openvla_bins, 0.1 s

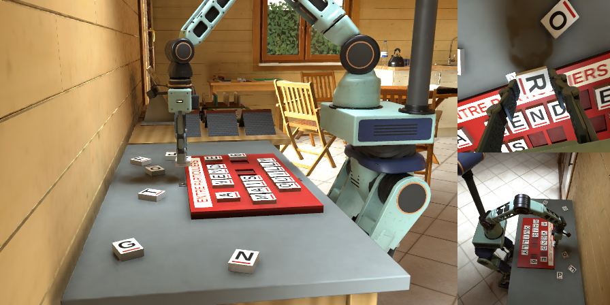R -131 2 1259, 0 97 23, -5 -23 97, 53. Base. Camera 359, 0 -97 -23

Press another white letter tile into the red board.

136 126 135 128 93 119 81 128 128 128
